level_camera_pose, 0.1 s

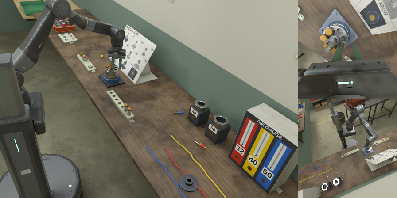R -150 781 1428, -1 100 1, 99 1 -11, 33. Base. Camera 911, 5 58 81, 100 -8 0
R463695607499600501599501489033 B500500500

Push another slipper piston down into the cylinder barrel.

R463694607500600500599500489032
